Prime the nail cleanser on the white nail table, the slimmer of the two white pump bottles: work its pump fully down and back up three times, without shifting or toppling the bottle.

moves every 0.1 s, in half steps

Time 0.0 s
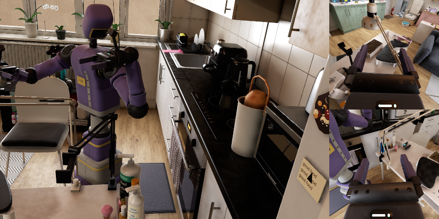C525 R356609543589507456456489411068e338630609 L439574487427507432431499573068e484625520

R501498503 L501498503500500500460
L511504497503498499460
L527514491507494497460
L545524481510490495460
L559534473512486491466
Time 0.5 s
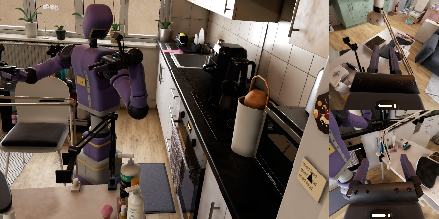C525 R356609543589507456456489411068e338630609 L446578483431513428428497569013e484626521

L569546467515484491500
L575556466518482490500
L575566466521480489500
L575572466521480489500e517522529
L571576468521480489500e518522532
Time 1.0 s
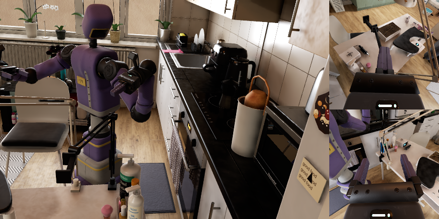C525 R356609543589507456456489411068e338630609 L466596473446532422417493555000e487632526

L569578472519480488500
R500500504 L562582475520480486500
L556586473522480488500
L552590473521478489500
L548592475519478488500
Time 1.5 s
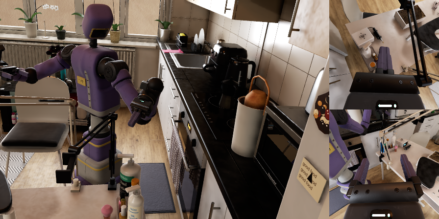C525 R356609543589507456456489411068e338630609 L482620465465552422407493537000e488638534

L543594475519480488500
L537594474519480488500
L529590471519482488500
L521582470518482490500e490506494
L513568471515484491500
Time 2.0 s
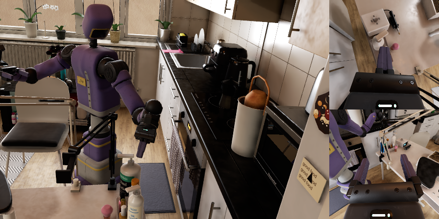C525 R356609543589507456456489411068e338630609 L491644456483568429402497520000e487642536

L507556474512488491500
L504540479509490494500
L501526484505492496500
L501514491504496498500
hold
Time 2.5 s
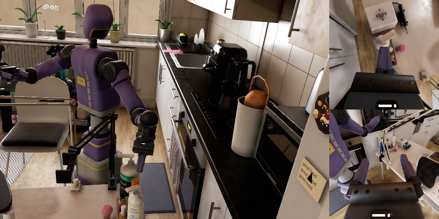C525 R356609543589507456456489411068e338630609 L492653451491573433401500514000e486641534

hold
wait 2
L498498503
L497496505
hold
hold
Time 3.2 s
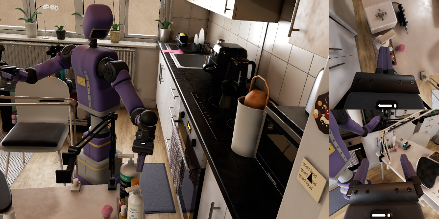C525 R356609543589507456456489411068e338630609 L491653451491573433401500514000e486641534

L500500500
L499506483
L496516465
L495526462
L497532467
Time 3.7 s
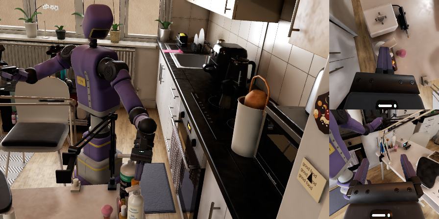C525 R356609543589507456456489411068e338630609 L491658443491574433401500514000e484638529

L499530483
L499526497
L500524504
L500530504
L499532502
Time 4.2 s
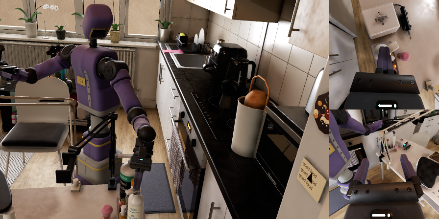C525 R356609544589507456456489411068e338630609 L490664442491572431401500514000e483638528

L499532502
L501528503
L501528503
hold
hold
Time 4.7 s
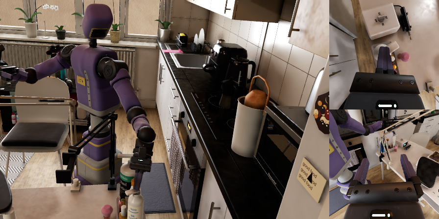C525 R356609544589507456456489411068e338630608 L490664442491571430401501514000e482638528

hold
L501512503
L499498502e493500496
L499486502e494498494
R502498504 L500480504
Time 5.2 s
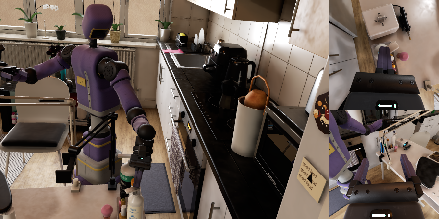C525 R356609543589507456456489411068e338630609 L490661442491573432401500514000e482638528

L501486506
L501496503
L500510504
L500522504
L499532506
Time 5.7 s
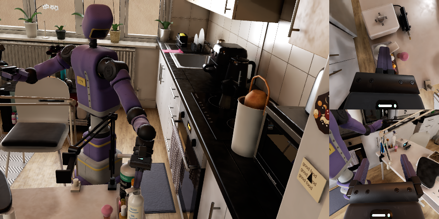C525 R356609544589507455456489411068e338630609 L490663442491573432401500514000e482638528

L500536504
L500530504
hold
L501512503
L502498501
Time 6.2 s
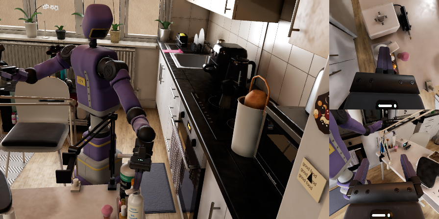C525 R356609544589507456456489411068e338630609 L490663442491572431401500514000e482639528

L502486501
L500482504
L500486504
L500494504
L500508504
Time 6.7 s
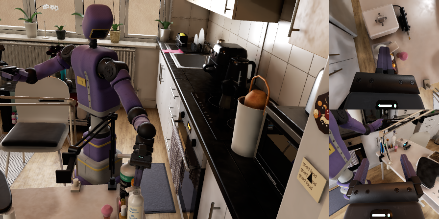C525 R356609543589507456456489411068e338631609 L490661442491573433401500514000e483637528

L500524504
L500534504
L498536503
L498530503
L501526503
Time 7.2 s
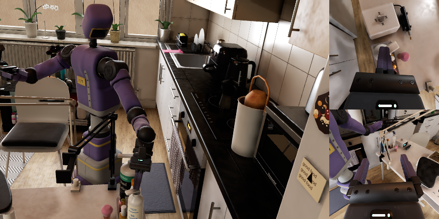C525 R356609544589507456456489411068e338630609 L490664442491571431401501513000e482638528

hold
hold
hold
L501512503e490502496
L501496503
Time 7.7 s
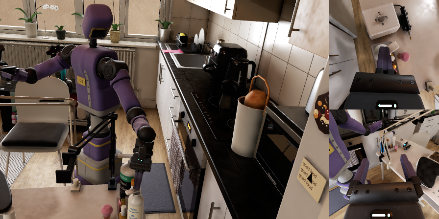C525 R356609543589507456456489411068e338630609 L490663442491572431401500514000e482638528

L499484502
L500478504503500499540
L500468507502500501540
L503454511500500500540
L503442523500500500540
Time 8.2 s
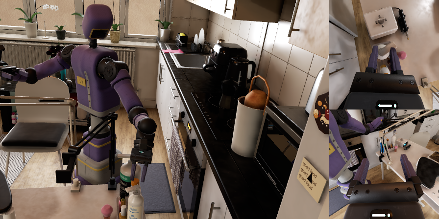C525 R356609543589507456456489411068e338630609 L491654443491573432401500513032e484637528

L502434534500500500540
L504436543500500500529e509500508
L506442548
L505450550
L504458547
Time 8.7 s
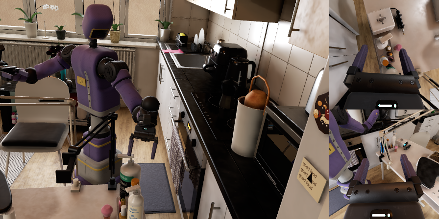C525 R356609543589507456456489411068e338630609 L492639454491573432401500513068e488637531

L505468538
L504478528
L501490517
hold
hold
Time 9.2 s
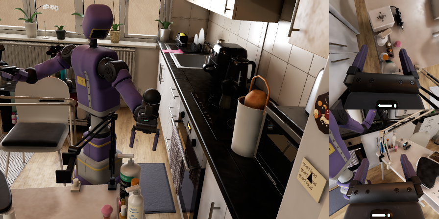C525 R356609543589507456456489411068e338630609 L493635459491573432401500513068e489637533

hold
hold
hold
hold
hold
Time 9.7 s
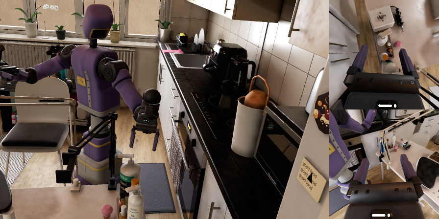C525 R356609543589507456456489411068e338630609 L493635459491573432401500513068e489637533

hold
hold
hold
hold
hold
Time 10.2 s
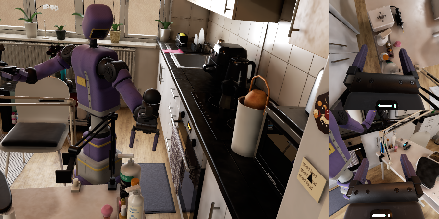C525 R356609543589507456456489411068e338630609 L493635459491573432401500513068e489637533

hold
hold
hold
hold
hold
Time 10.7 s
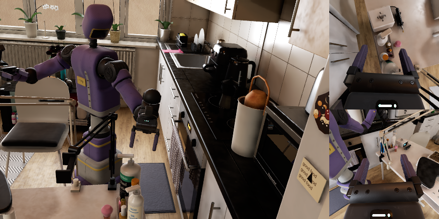C525 R356609543589507456456489411068e338630609 L493635459491573432401500513068e489637533

done
